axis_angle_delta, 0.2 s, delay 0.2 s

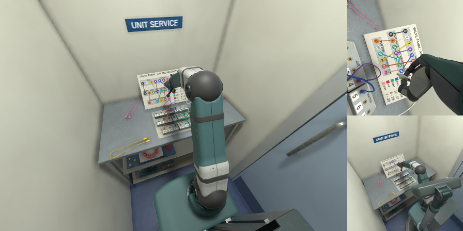R 722 -79 218, 25 -38 -89, 93 36 11, 1, tips 17 35 106, 19 56 108, 6 45 62. Base. Head -19 47. Camera 15 147 740, 65 -22 -73, -32 -95 0

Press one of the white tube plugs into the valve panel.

position: 0.2 8.4 -4.4; rotation: -0.56 -0.02 0.83 22.9; gripper: 0.0; thumb: 0.2 1.0 -0.5; index: 0.2 -1.1 -0.6; middle: 0.0 -0.1 0.0
base: 0.0 0.0 0.0
